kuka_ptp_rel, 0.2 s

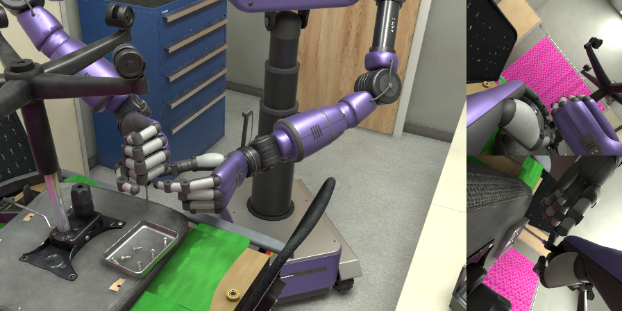R joints -7 80 -49 123 -73 -69 44, 593 -660 912, 75 -66 4, 66 75 4, 0, tips 61 114 179, 36 74 111, 9 70 111, -18 66 103, -39 65 96. L joints 34 -12 -83 63 89 16 32, 525 -533 847, -17 -98 -2, -99 17 0, 24, tips 26 -47 218, 36 -117 220, 4 -76 130, -17 -70 115, -37 -68 104. Torso joints 507. Camera 1647 -705 1605, -81 26 -52, 29 96 2

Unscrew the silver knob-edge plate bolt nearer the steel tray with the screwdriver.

R: PTP_REL {A1 0.02, A2 -0.19, A3 -0.03, A4 -0.16, A5 -0.08, A6 0.08, A7 -0.04}
L: PTP_REL {A1 1.13, A2 -1.69, A3 -1.97, A4 -2.47, A5 -0.41, A6 1.53, A7 2.39}
L: GRIP(23.9)
SET_torso({t1 1.5})
